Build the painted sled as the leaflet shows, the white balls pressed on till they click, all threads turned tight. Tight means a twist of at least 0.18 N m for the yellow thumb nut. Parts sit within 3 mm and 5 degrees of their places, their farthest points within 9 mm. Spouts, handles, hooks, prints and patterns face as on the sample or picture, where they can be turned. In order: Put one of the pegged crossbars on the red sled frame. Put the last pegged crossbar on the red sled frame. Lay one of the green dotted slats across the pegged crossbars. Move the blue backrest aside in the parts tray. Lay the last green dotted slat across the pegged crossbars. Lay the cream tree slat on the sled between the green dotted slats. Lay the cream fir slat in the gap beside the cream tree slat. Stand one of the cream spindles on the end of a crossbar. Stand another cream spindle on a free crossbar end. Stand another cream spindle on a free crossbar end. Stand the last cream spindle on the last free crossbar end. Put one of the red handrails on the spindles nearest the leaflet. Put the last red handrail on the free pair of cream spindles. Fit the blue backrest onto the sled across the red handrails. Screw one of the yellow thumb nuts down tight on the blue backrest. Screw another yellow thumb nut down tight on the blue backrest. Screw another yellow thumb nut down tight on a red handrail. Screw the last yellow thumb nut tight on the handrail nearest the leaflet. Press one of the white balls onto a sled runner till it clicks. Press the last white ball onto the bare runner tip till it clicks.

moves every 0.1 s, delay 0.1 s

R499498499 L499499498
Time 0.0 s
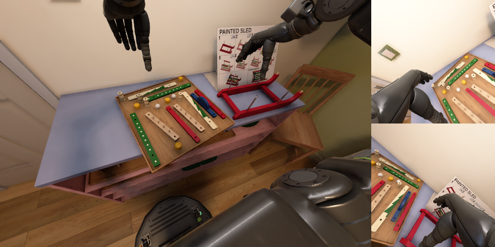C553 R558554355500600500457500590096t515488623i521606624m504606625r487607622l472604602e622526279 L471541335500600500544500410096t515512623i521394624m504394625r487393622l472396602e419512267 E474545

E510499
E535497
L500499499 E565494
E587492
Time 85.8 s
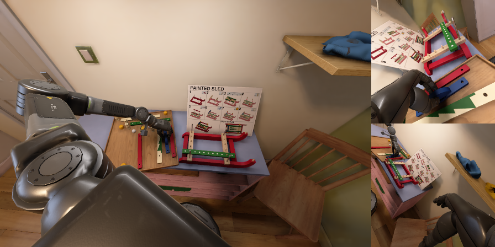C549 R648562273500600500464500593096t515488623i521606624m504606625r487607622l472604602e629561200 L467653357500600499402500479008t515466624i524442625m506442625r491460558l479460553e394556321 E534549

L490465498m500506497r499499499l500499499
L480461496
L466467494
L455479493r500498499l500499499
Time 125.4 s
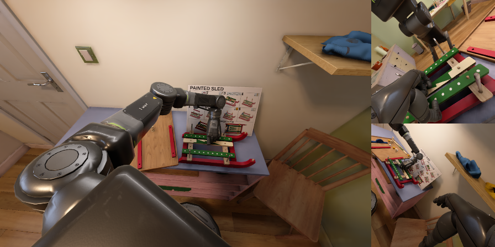C549 R648562273500600500464500593096t515488623i521606624m504606625r487607622l472604602e628561201 L529650350499600500511500599020t517477606i517429607m507456574r490460566l478461560e474571342 E534549

L499474500
L499469499e494481505
L499471499
L498479500500499500500
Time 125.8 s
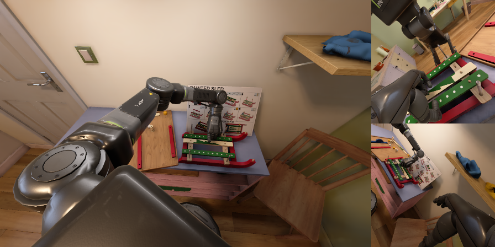C549 R648562273500600500464500593096t515488623i521606624m504606625r487607622l472604602e628561200 L529641349499600500511500599020t517478606i517429608m507456574r490460566l478461560e471566344 E534549

L498489500
L499495500
hold
hold
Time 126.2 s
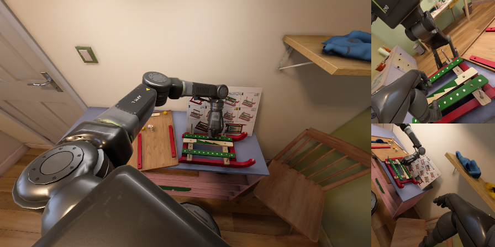C549 R648562273500600500464500593096t515488623i521606624m504606625r487607622l472604602e628561200 L529635350499600500510500600020t517478606i517429608m507456574r490460566l478461560e470563345 E534549

hold
Lt500500501i500499502
Lt501505508i500492510m499499511
Lt502517516i501479516m498491531
Lt499528516i505471514m499463548
Lt500528509i504477507m500441539
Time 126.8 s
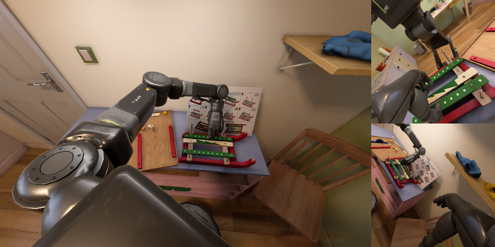C549 R648562273500600500464500593096t515488623i521606624m504606625r487607622l472604602e628561200 L529635349499600500510500600039t518488619i517414622m505454596r490460566l478461560e470563345 E534549

Lt498519501i506490501m502453520
Lt498509498i504496499m502469502
Lt498503499m501488499
hold
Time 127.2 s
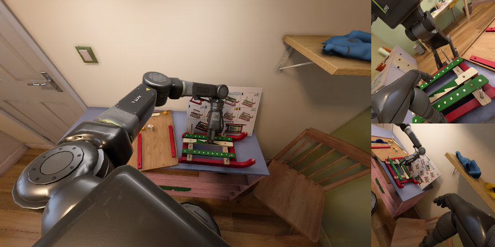C549 R648562273500600500464500593096t515488623i521606624m504606625r487607622l472604602e628561200 L529635349499600500510500600096t516512623i523396625m506398626r490460566l478461560e470563345 E534549

hold
hold
L497488500t500491501i500505501m500505500
L493477501500498500500
L481473504500489500500t500492501i500505501m500505500
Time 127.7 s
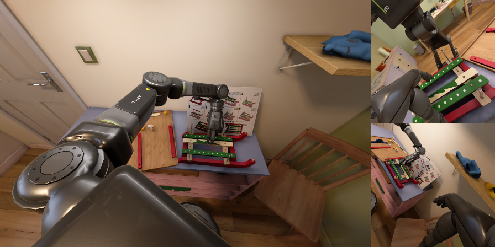C549 R648562273500600500464500593096t515488623i521606624m504606625r487607622l472604602e628561200 L529634349499600500510500599096t515510623i524396625m506395625r490460566l478461560e469562345 E534549

L466476508500479499500t500494500i500505500m500505500e448483506
L454485511500471499500t500494500m500505500
L449494512500467500500t500494500i500504500m500505500
L451502511499467500500t500494500i500504500m500505500
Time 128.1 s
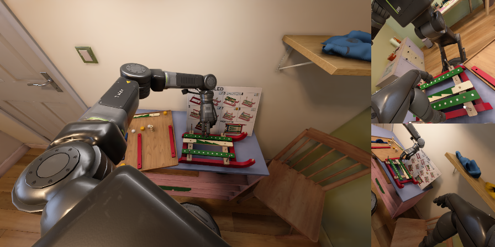C549 R647562273500600500464500593096t515488623i521606624m504606625r487607622l472604602e628561200 L517625353499600500484499599083t515500624i524403626m506402625r490460566l478461560e450556347 E534549

L455505511500467500500t500493500i500504500m500505500
L457507511500467500500t500494500i500504500m500505500e443498482
L458507511500467500500t500495500i500504500m500505500e447497479
L459506512500467500500t500495500i500504500m500505500e452498477
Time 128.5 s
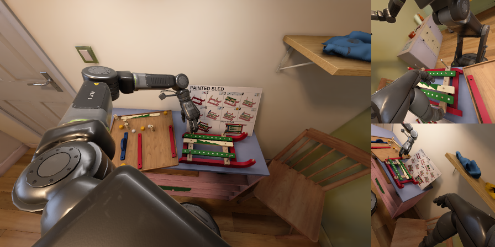C549 R648562273500600500464500593096t515488623i521606624m504606625r487607622l472604602e628561200 L498627357499600500440500580070t515492624i524408626m506408625r490460566l478461560e424556341 E534549

L461506513500467500500t500496500i500504500m500505500e456498475
L462507514500467499500t500496500i500504500m500505500
L464507514500468500500t500496500i500504500m500505500
L464506515500468500500i500504500m500505500
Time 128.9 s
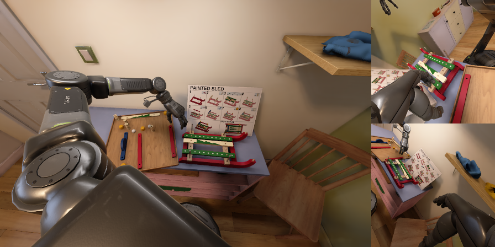C549 R648562273500600500464500593096t515488623i521606624m504606625r487607622l472604602e628561200 L482630363500600499410500543060t515488624i524413626m506414625r490460566l478461560e406555331 E534549

L465506516501467500500t500497500i500504500m500505500
L466506517501467500500t500497500i500505500m500505500
L467506518500467500500t500497500i500505500m500505500
L467506519500467500500t500497500i500505500m500505500
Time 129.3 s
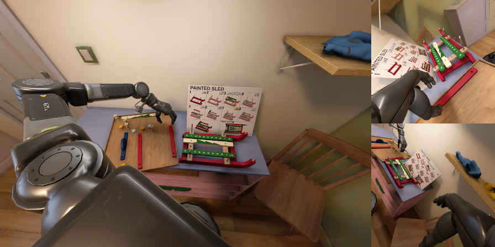C549 R648562273500600500464500593096t515488623i521606624m504606625r487607622l472604602e629561200 L467633370500600499400500496050t515484624i524418626m506420625r490460566l478461560e394555320 E534549

L468506520500467500500t500497500i500505500m500505500
L468506521501467501500t500497500i500505500m500505500
L468505522501468501500t500497500i500505500m500505500
L468505523500467500500t500497500i500506500m500505500
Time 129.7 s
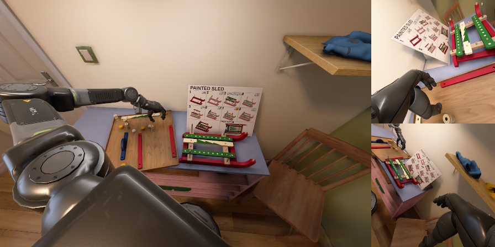C549 R648562273500600500464500593096t515488623i521606624m504606625r487607622l472604602e629561200 L454635378500600499413500450041t515481624i524424626m506426625r490460566l478461560e389554314 E534549

L467506524500467500500t500496500i500506500m500505500
L467507525500467500500i500506500m500505500
L466507527500466500500t500496500i500506500m500505500
L465506529501466500500t500496500i500506500m500505500
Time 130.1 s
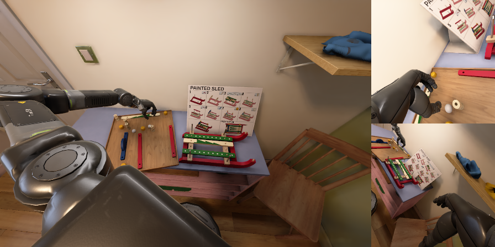C549 R648562273500600500464500593096t515488623i521606624m504606625r487607622l472604602e629561201 L440638388500600499445500417030t515477624i524431626m506432625r490460566l478461560e387554312 E534549

L463507530501466501500t500496500i500506500m500505500
L462508530500468501500t500496500i500506500m500505500
L463510529500470501500t500496500i500506500m500505500
L470511525500477500500t499496500i500506500m500505500
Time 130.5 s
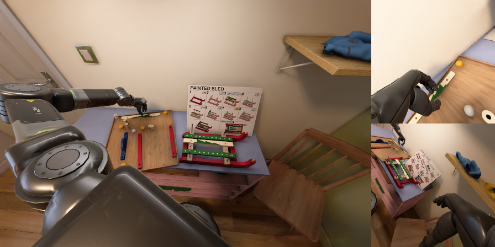C549 R648562273500600500464500593096t515488623i521606624m504606625r487607622l472604602e629561200 L425642400501600500489500401019t516472624i524438626m506438625r490460566l478461560e390555315 E534549

L478512518501484500500t499495500i500506500m500505500e513503517
L488512509500491501500t500495500i500506500m500505500e511502512
L496508504t500495500i500506500m500506500
L500506499t500495500m500505500
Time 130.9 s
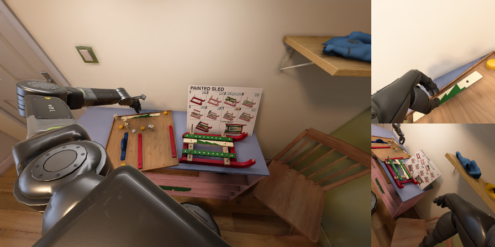C549 R648562273500600500464500593096t515488623i521606624m504606625r487607622l472604602e629561200 L415647408501600500514500401008t515467624i524445626m506444626r490460566l478461560e395557321 E534549

L500502499t500495500
Lt500495500
Lt500495500
Lt500499499i500501499m500501499
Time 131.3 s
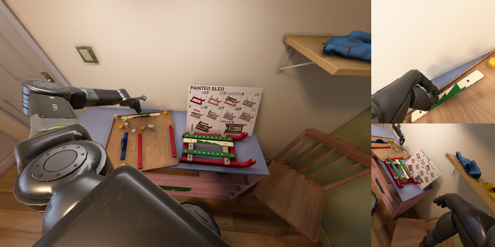C549 R648562273500600500464500593096t515488623i521606624m504606625r487607622l472604602e629561200 L414649408500600500515500401000t515461625i524449626m506449626r490460566l478461560e396557322 E534549

Lt500495498i499503498m500503498r500500499l501500499
Lt501491497i499504498m500505498r500500497l501500498
Lt501492498m500504499l501500497
L501499499t500497499i499501500m500501499r500500497
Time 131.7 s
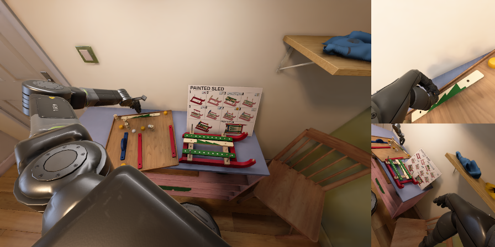C549 R648562273500600500464500593096t515488623i521606624m504606625r487607622l472604602e629561200 L414649408500600500515500401000t515459624i524450625m506450625r490460565l479461559e396557322 E534549

L502499499r500500497l500500497
Lt500497499r500499498l500499498
Li500502499
Lr500499499
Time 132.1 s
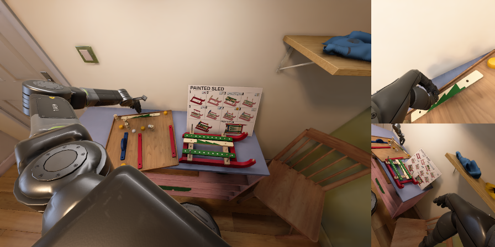C549 R648562273500600500464500593096t515488623i521606624m504606625r487607622l472604602e629561200 L415649408500600500515500401000t515459624i524450625m507450625r490459561l479460555e396557322 E534549

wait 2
L500505501
L500512502
L500515502
L501513501
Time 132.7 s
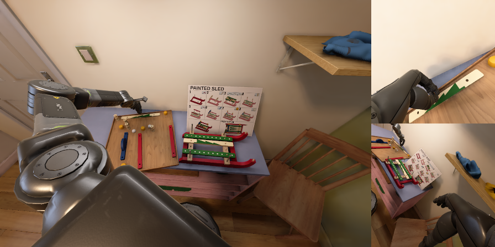C549 R648562273500600500464500593096t515488623i521606624m504606625r487607622l472604602e629561200 L415652409500600500515500401000t515459624i524450625m507450625r490459560l479460555e397558323 E534549

L500510499
L500507499
L500505499
L501503498
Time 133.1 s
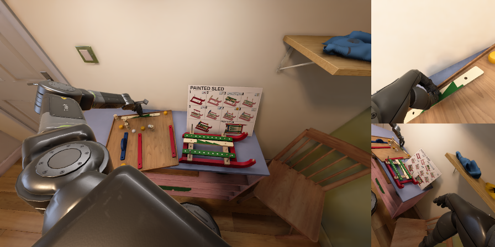C549 R648562273500600500464500593096t515488623i521606624m504606625r487607622l472604602e629561200 L415657409500600500515500401000t515459624i524450625m507450625r490459560l479460555e400560325 E534549

L502501493
L505500487t501493498i499504499m499504499
L507500482t501490496i498505498m499506498r500499498l500499499
L508500481l500499498
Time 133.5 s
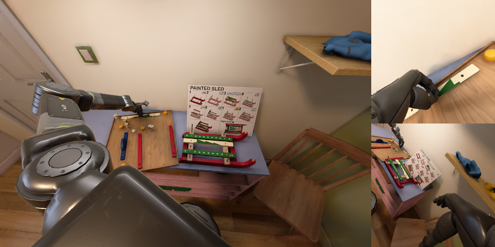C549 R648562273500600500464500593096t515488623i521606624m504606625r487607622l472604602e629561200 L416657406500600500515500401000t515458624i524450625m506450625r490459560l479460555e399560324 E534549

L507500481i498505498r500499497
L506500484t501491497l500499498
L504499490r499499498l500499498
hold
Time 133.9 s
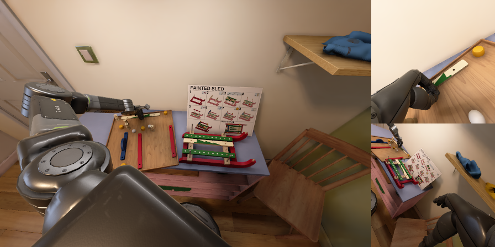C549 R648562273500600500464500593096t515488623i521606624m504606625r487607622l472604602e629561200 L419658399500600500515500401000t515458624i523450625m506451625r490458557l478458552e395559321 E534549

Lr500499499
Lt500498499i500502499m500501499r500499499l500500499
Lr500500501l501501501
L499495501r500501502l501501502
L497489506r500501503l501501503
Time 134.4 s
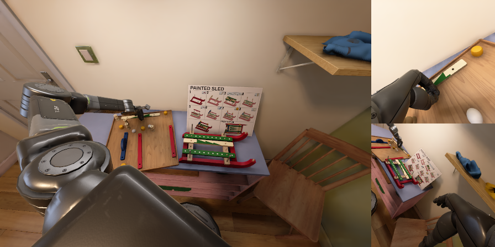C549 R648562273500600500464500593096t515488623i521606624m504606625r487607622l472604602e629561200 L419658399500600500515500401000t515459624i524450625m506451625r490457557l478458552e395559321 E534549

L495481512
L493475517r500501502
L492476517l500501501
L493483515
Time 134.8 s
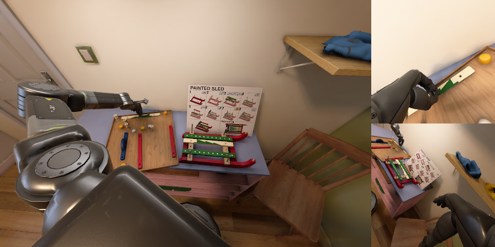C549 R648562273500600500464500593096t515488623i521606624m504606625r487607622l472604602e629561200 L417650404500600500515500401000t515459624i524450625m506451625r490459560l479459554e394557320 E534549

L495491511
L498501505
L499505501
L500505499
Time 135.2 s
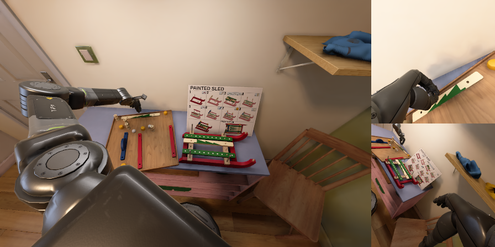C549 R648562273500600500464500593096t515488623i521606624m504606625r487607622l472604602e629561200 L415648408500600500514500401000t515459624i524450625m506450625r490459560l478460555e395557321 E534549

hold
hold
hold
L501507501
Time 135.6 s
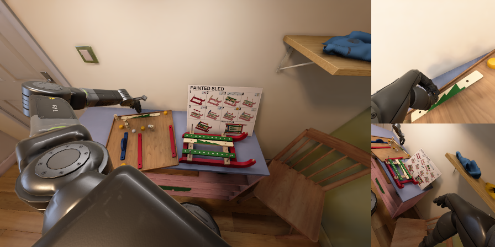C549 R648562273500600500464500593096t515488623i521606624m504606625r487607622l472604602e629561200 L415649408500600500515500401000t515459624i524450625m506450625r490459560l478460555e396558322 E534549

L501514503
L500516502
L500513501
L500511499
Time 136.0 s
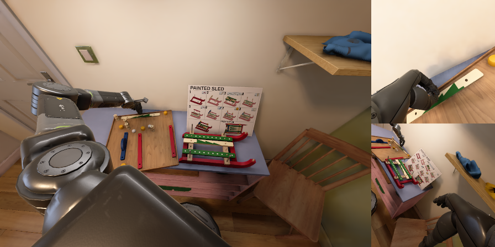C549 R648562273500600500464500593096t515488623i521606624m504606625r487607622l472604602e629561200 L415654409500600499515499401000t515459624i524450625m506451625r490459560l478460555e398560324 E534549

L500508499
L500505499
L500502498
L502502493t501493498i499503499m500503499
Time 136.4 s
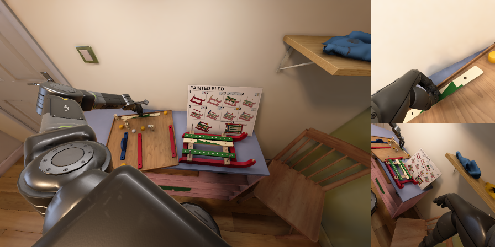C549 R648562273500600500464500593096t515488623i521606624m504606625r487607622l472604602e629561201 L415657409500600500515500401000t515459624i524451625m506451625r490459560l478460555e400561326 E534549

L505502487t501490497i498505499m500505498r500499498l501499499
L507502482500500500500l501499498
L507502480r500499497
L507502481l500499498
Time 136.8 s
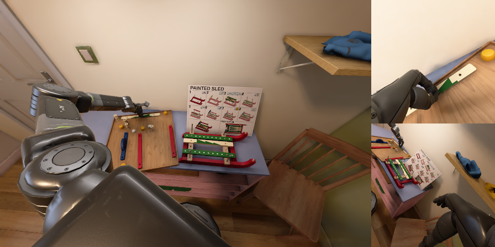C549 R648562273500600500464500593096t515488623i521606624m504606625r487607622l472604602e629561200 L417657404500600501515501401000t515458624i523450626m507451625r490458559l479459553e398560323 E534549

L507502483r500499498
L504499490m499504498l500499499
Ll500500499
hold
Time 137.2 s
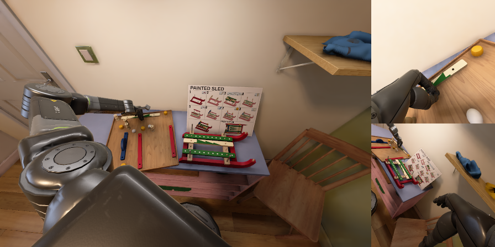C549 R648562273500600500464500593096t515488623i521606624m504606625r487607622l472604602e629561200 L419658399500600500515500401000t515458624i523451625m506451625r490457557l478458552e395559321 E534549

Lt501494498i500503498m500503498r499499498l500500499
Lt501498499i500501499m500501499r499500500l500500501
L501496500t500499500i501497501m500499500r500500501
L501489499t500506500i502490501m500491501l501502503
L500484500t500514500i503483501m500484501r500502505l501503506
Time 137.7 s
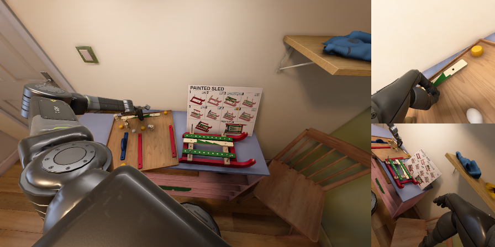C549 R648562273500600500464500593096t515488623i521606624m504606625r487607622l472604602e629561200 L419658399500600500515500401000t515460624i523452625m506451625r490457556l478458552e395559321 E534549

L499483503t500517500i501482500m500484500r500502508l500501504
L498486506t500512501i499487500m500487500r500502507l500501503
L497490510t500505500r500501505l500500502
L495495513500501500500m500497500r500500502
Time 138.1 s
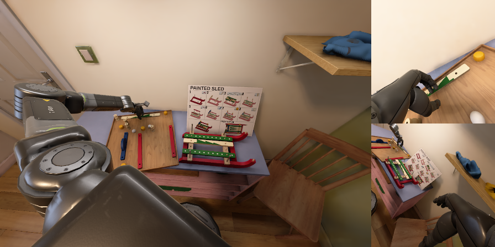C549 R648562273500600500464500593096t515488623i521606624m504606625r487607622l472604602e629561201 L419652400500600500515500401026t515474624i525433626m506434625r490459564l478460556e393557319 E534549

L496499515l501500502
L496504513l501500502
L497508509t500501500e510503511
L498511504
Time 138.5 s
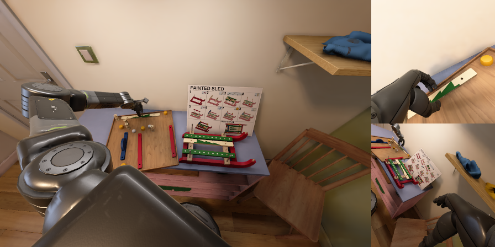C549 R648562273500600500464500593096t515488623i521606624m504606625r487607622l472604602e629561200 L417652406500600500514500401029t515475624i524431626m506431625r490460566l479461559e396559321 E534549

L500509502
L500509499
L500506499
L499505498
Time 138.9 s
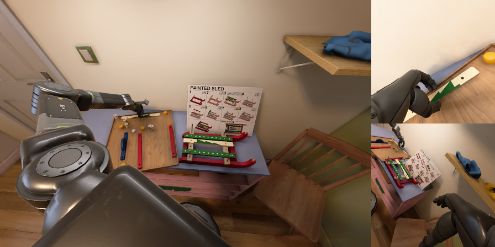C549 R648562273500600500464500593096t515488623i521606624m504606625r487607622l472604602e629561200 L417656407500600500514500401030t515476624i524431626m506431625r490460566l479461560e399560324 E534549

L500503496
L501501494
L502500491i500500499
L502500489
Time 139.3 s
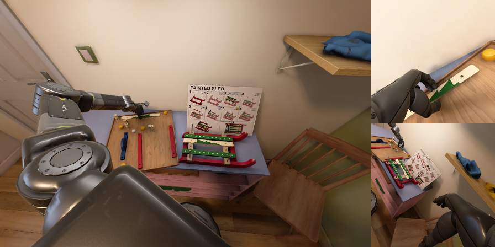C549 R648562273500600500464500593096t515488623i521606624m504606625r487607622l472604602e629561200 L417658406500600500514500401030t515476624i524431626m506431625r490460566l479461560e399560324 E534549

L501500487
L501500487
L502500488
L501499491
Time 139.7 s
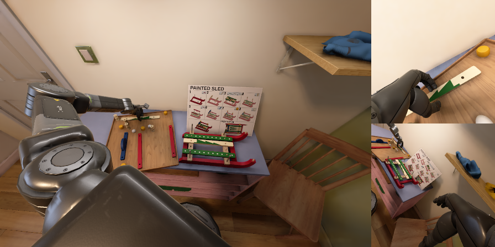C549 R648562273500600500464500593096t515488623i521606624m504606625r487607622l472604602e629561200 L417658401500600500514500401030t515476624i524431625m506431625r490460566l479461560e396559322 E534549

hold
hold
L501500500
hold
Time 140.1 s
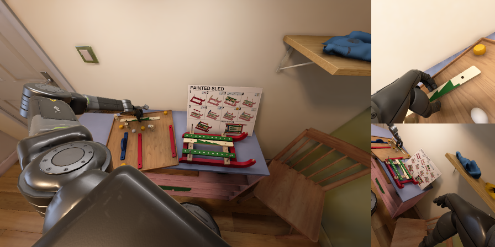C549 R648562273500600500464500593096t515488623i521606624m504606625r487607622l472604602e629561200 L417658399500600500514500401030t515476624i524431625m506431625r490460566l479461560e395559321 E534549

L501498499
L500491499
L500483500
L500481500
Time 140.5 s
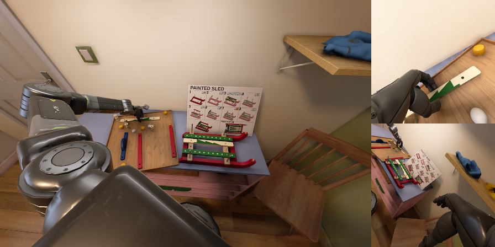C549 R648562273500600500464500593096t515488623i521606624m504606625r487607622l472604602e629561200 L418657399500600500514500401030t515476624i524431625m506431625r490460566l479461560e394558320 E534549

L500483499
L500489499
hold
hold
